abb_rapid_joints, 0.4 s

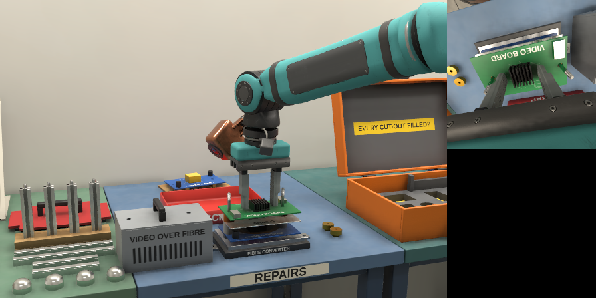R joints -12 -6 113 0 73 21, 578 107 92, 0 0 -100, 17 99 0, 52. Camera -357 670 454, 87 -45 -23, -46 -89 0
MoveAbsJ [-11.6,-5.5,112.7,0.1,72.6,21.3], vmax, fine, tool0;
g_MoveTo 52.5;

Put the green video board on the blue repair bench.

MoveAbsJ [-11.7,-5.5,112.8,0.0,72.5,21.4], vmax, fine, tool0;
g_MoveTo 12.5;
